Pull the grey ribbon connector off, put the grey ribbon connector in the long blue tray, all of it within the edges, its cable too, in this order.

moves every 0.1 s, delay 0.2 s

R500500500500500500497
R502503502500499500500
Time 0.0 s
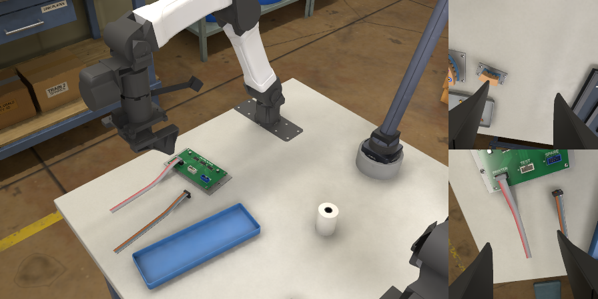C541 R464657429500600499567499425075 L564657319499600500568501427075

R505507506499498501473
R512515512499496501500
R517521518499494502487
R520527521499492503500
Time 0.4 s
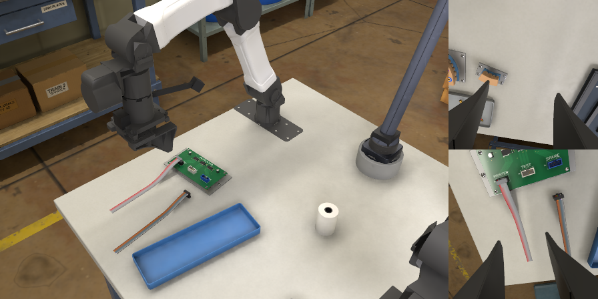C541 R467659431501600500567499426045 L564657319499600500568501427075

R519529521499492503500
R514528517498492504500
R508524512
R502517505
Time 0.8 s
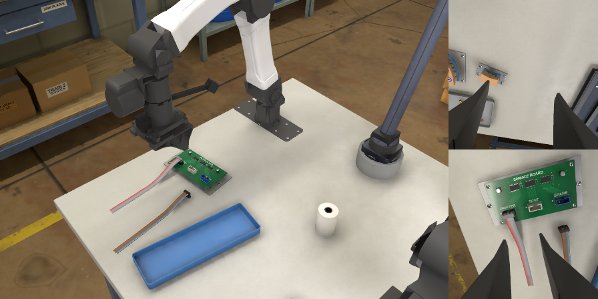C541 R476667439503600502571499430037 L564657319499600500568501427075

R498510500
hold
hold
R495501499
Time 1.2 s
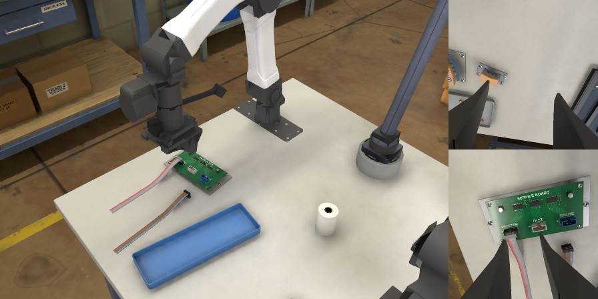C541 R477671441501600500573499432037 L564657319499600500568501427075

R490505500500498502500
R485510501501498501500
R481516502502498500500
R479520502502498500500
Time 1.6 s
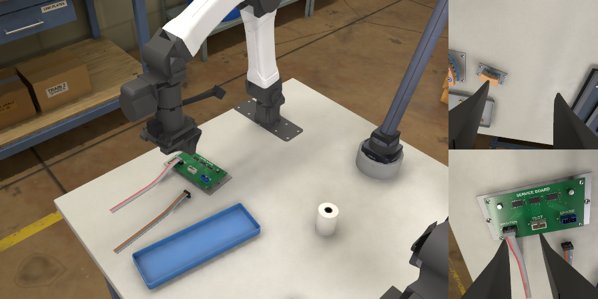C541 R476672441500600500573500432037 L564657319499600500568501427075

R483520503502498500500
R489518504502498500500
R492515503501498500500
R495512502
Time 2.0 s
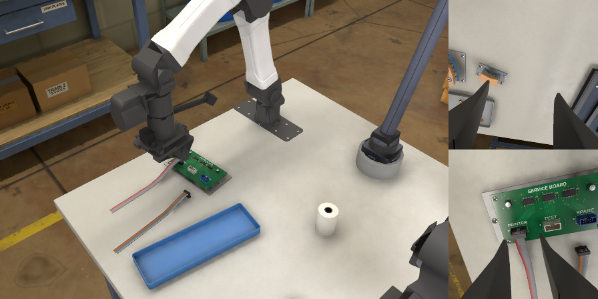C541 R472678442502600502573500432037 L564657319499600500568501427075

R495508501
R496505500
hold
hold
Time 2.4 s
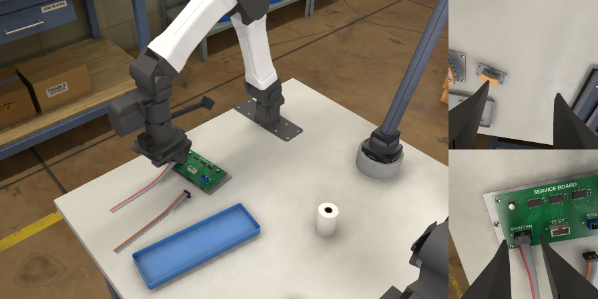C541 R471681442503600503573500432037 L564657319499600500568501427075

R499501500500499501489
R499501500500499500463
hold
hold
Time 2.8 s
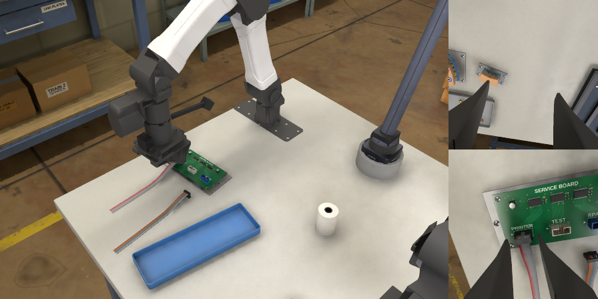C541 R471681442503600502574499432016 L564657319499600500568501427075

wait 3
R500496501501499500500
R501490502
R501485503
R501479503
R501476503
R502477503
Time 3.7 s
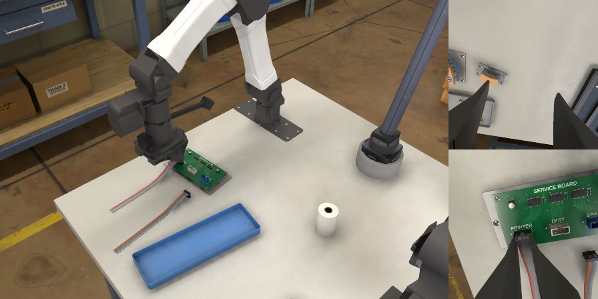C541 R471679442503600503574499432016 L564657319499600500568501427075

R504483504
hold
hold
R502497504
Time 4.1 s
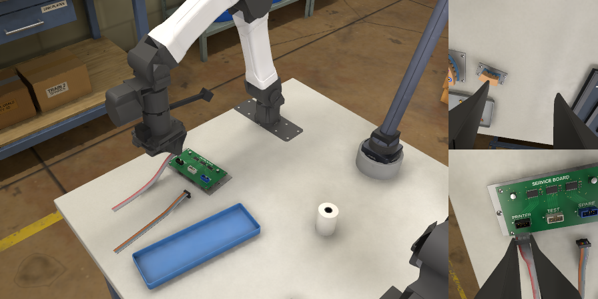C541 R471673442502600502574500432017 L564657319499600500568501427075

hold
hold
R499489498500500501500
R498478494499501502500
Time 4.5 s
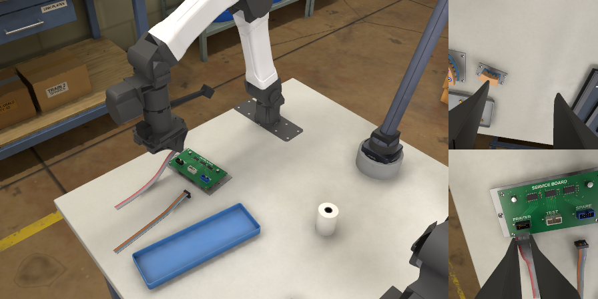C541 R472673443503600503574499432016 L564657319499600500568501427075

R496462490498502504500
R497448488497503505500
R498439487495504506500
R500434486494506507500
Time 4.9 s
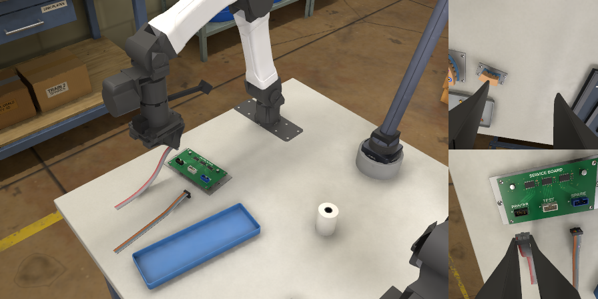C541 R469664438498600499574500432016 L564657319499600500568501427075

R503435482492508507500
R505440475490510508500
R507449463486511507500
R508460452484512506500
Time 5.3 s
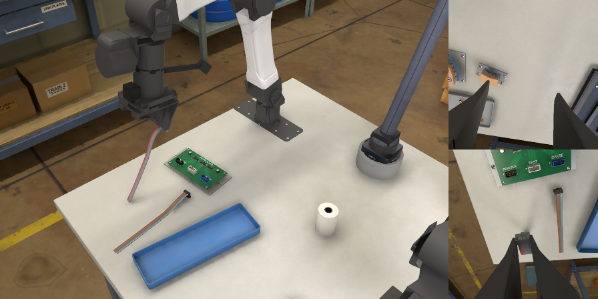C541 R467645431487598488571500430016 L564657319499600500568501427075

R511474441484513502500
R514486434485514499500
R516495430486515496500
R518499428486515495500
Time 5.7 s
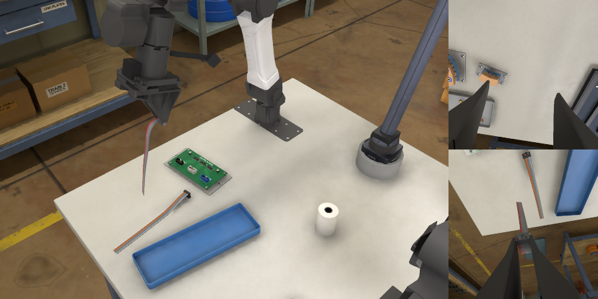C541 R469634416480595475566494425016 L564657319499600500568501427075

R517501432487513494500
R515501438489511495500
R514501449492509495500
R513502460495507495500
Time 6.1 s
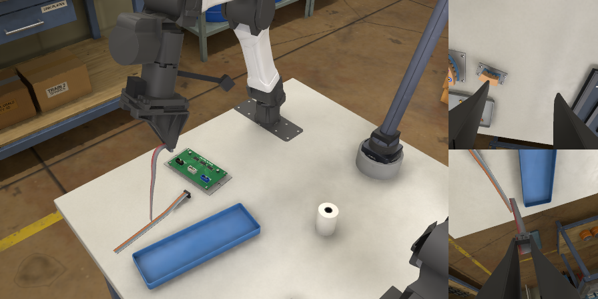C541 R474634396481592467558483420016 L564657319499600500568501427075

R511503470497505495500
R510503479498504496500
hold
hold
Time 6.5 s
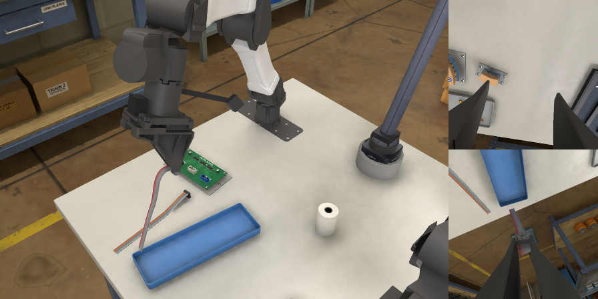C541 R477635385482591462554477419016 L564657319499600500568501427075

hold
hold
R502501500
hold
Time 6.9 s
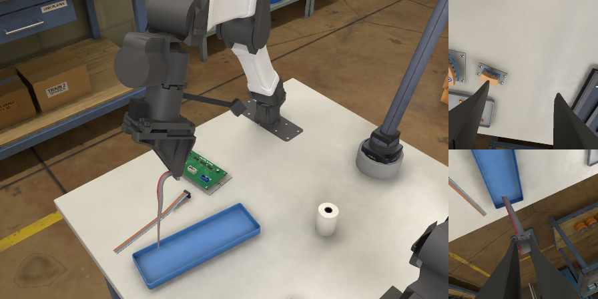C541 R478635383482591462553476418016 L564657319499600500568501427075

hold
hold
hold
hold
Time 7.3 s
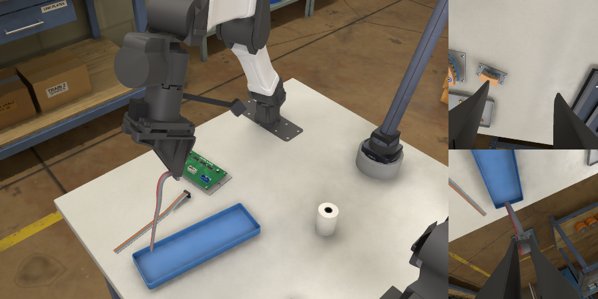C541 R478635383482591462553476418016 L564657319499600500568501427075

hold
hold
hold
hold
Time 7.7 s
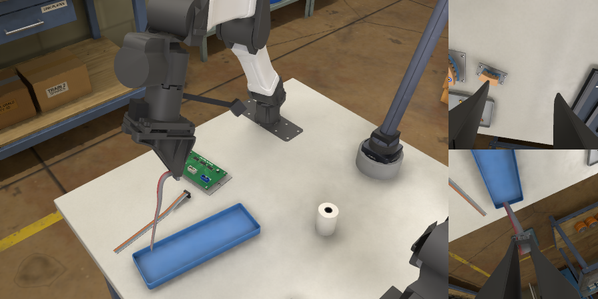C541 R478635383482591462553476418016 L564657319499600500568501427075

hold
hold
hold
hold
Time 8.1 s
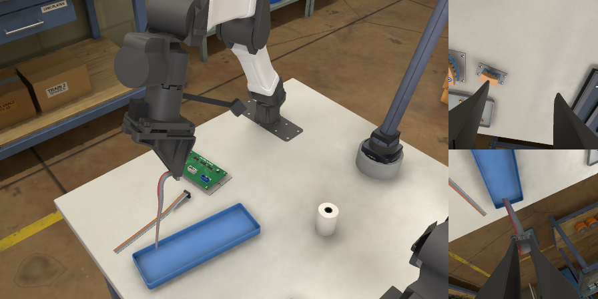C541 R478635383482591462553476418016 L564657319499600500568501427075

hold
R501508497
R500516495501501498500
R502527495504501497500
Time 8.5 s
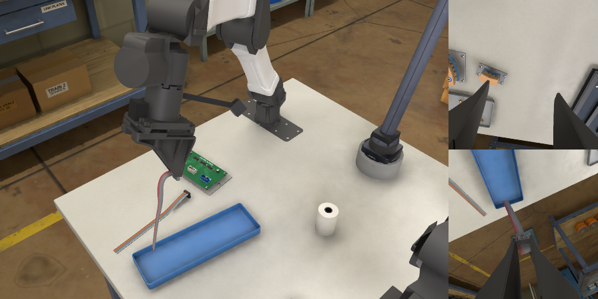C541 R478635383482591462553476418016 L564657319499600500568501427075

R506532496506500496500
R517533505509500494500
R528531516513501493500
R538530523516502492500
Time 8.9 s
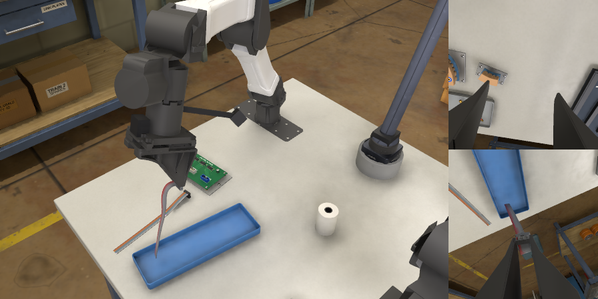C541 R480644384486594469552480417016 L564657319499600500568501427075

R543528524516502492500
R542535521516502493500
R537542516516503494500
R530547511514503496500
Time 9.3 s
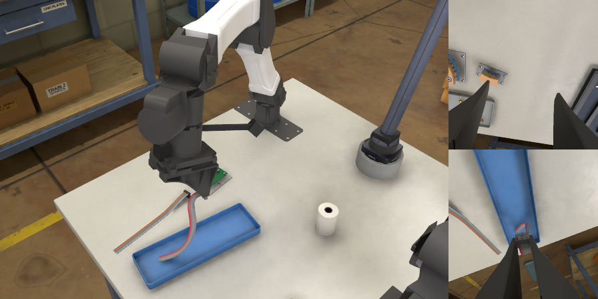C541 R492654390495599484552489415016 L564657319499600500568501427075

R522550507512503497500
R516551504509503499500
R511547502506503500500
R506541499503502501500
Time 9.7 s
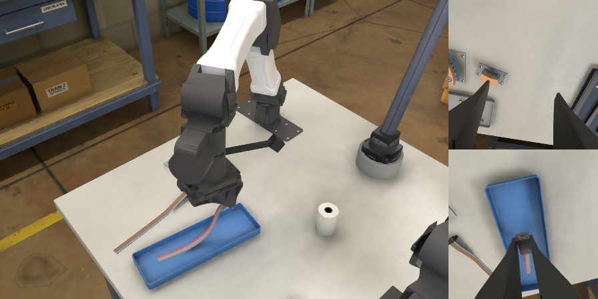C541 R501668395501600500551500414016 L564657319499600500568501427075

R502535497501502501500
R500528495
R499523494
R499518495499501502500
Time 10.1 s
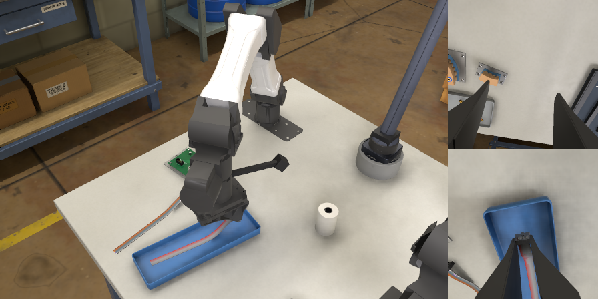C541 R504679396502600505551504414016 L564657319499600500568501427075

R499515495
R499511496
hold
hold
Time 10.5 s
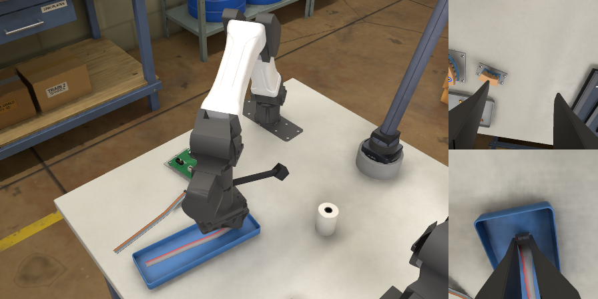C541 R504683395501600505551504414016 L564657319499600500568501427075

R498505497500501501514
hold
hold
hold
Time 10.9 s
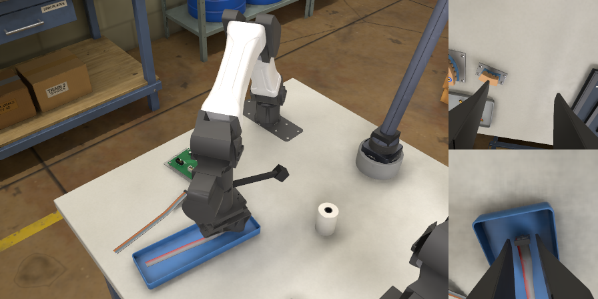C541 R504684395501600505551504414030 L564657319499600500568501427075

R499495499
R500484501500501501500
R501470503501501500527
R503457507
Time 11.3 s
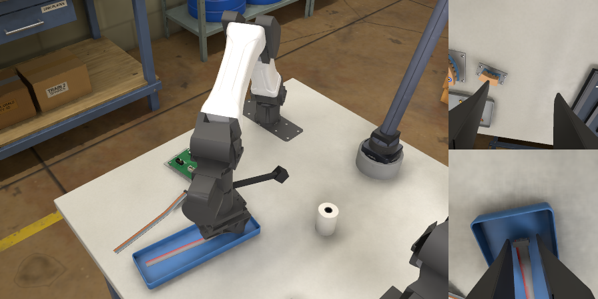C541 R504683395501600505551503414030 L564657319499600500568501427075

R505450514502501500540
R506450524503502500521
R506455529503501499500
R505464528502499500500
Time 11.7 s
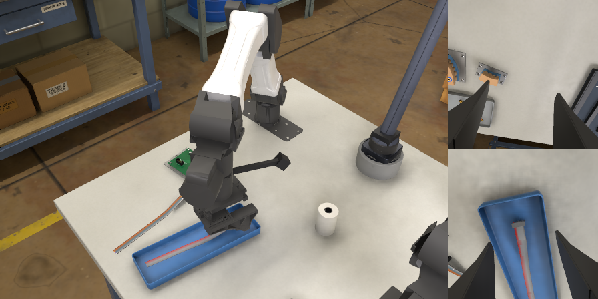C541 R504670395500600502550501414075 L564657319499600500568501427075

R505474522502498500500
hold
hold
R500497506
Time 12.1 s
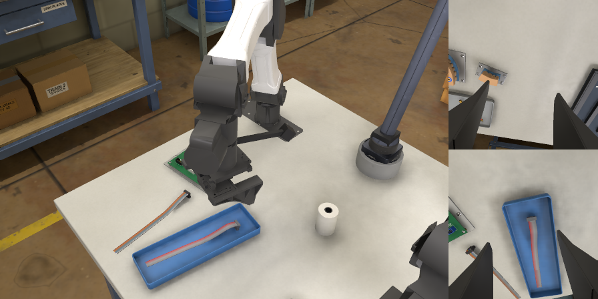C541 R505661401501600502550502414075 L564657319499600500568501427075

hold
hold
hold
hold
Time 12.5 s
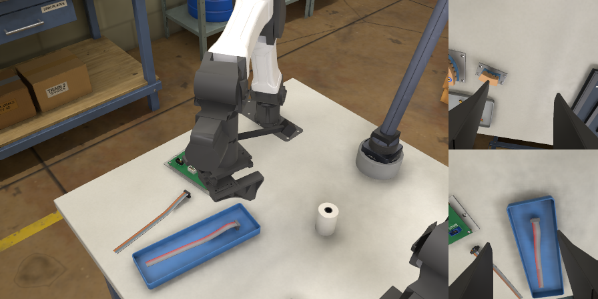C541 R505661402501600503551503414075 L564657319499600500568501427075

hold
hold
hold
hold
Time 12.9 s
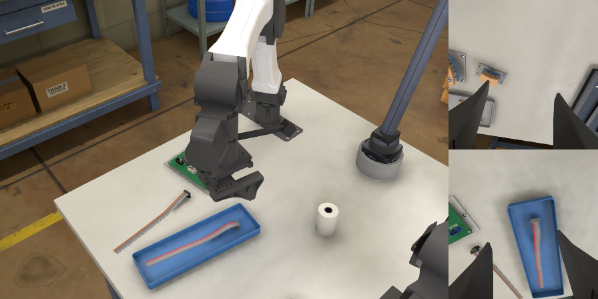C541 R505661402501600503551503414075 L564657319499600500568501427075

hold
hold
hold
hold
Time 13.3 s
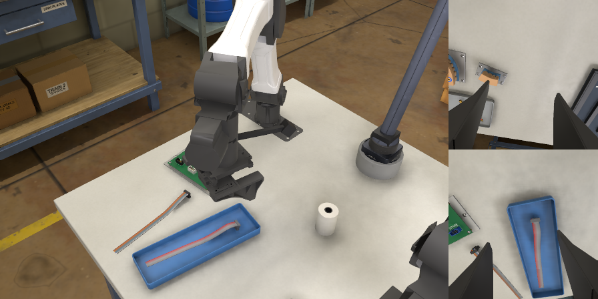C541 R505661402501600503551503414075 L564657319499600500568501427075

done
